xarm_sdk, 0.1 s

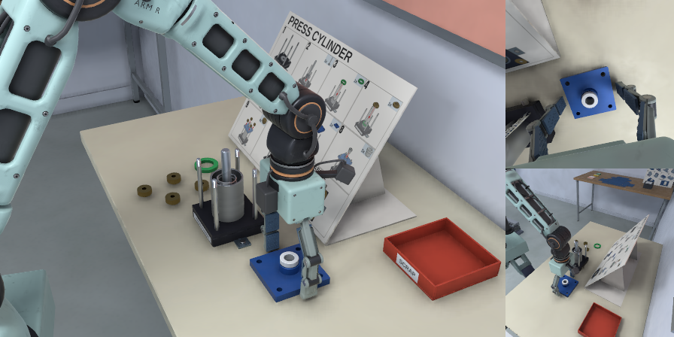R 464 150 818, 0 0 -100, 22 -97 0, 112. Base. Camera 256 -566 1474, 17 83 -54, 98 -21 -1
arm.set_servo_cartesian([464.4, 150.4, 817.8, -179.9, 0.0, 13.0])
arm.set_gripper_position(692)
base.move(0.0, 0.0, 0.0)

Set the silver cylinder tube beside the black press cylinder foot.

arm.set_servo_cartesian([464.4, 150.4, 825.8, -179.8, 0.0, 13.0])
base.move(-0.1, 0.2, 0.0)
